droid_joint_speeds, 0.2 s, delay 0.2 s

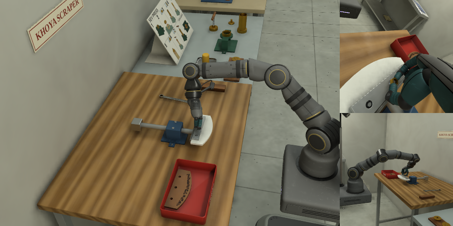R joints 34 48 43 61 5 91 -106, 517 -2 75, 0 0 -100, -29 96 0, 3, tips 15 27 90, 16 49 91, 5 38 54. Torso joints 462. Base. Camera 272 1031 1023, 25 -73 -63, -96 -28 -6

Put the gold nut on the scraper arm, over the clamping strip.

[0.27, -0.93, -0.14, 1.18, 0.61, -1.45, 1.18, 1.00, 0.000, 0.000, 0.000, 0.000, 0.000, 0.000, 0.000, 0.000, 0.000, 0.000, 0.000, 0.000, 0.00]
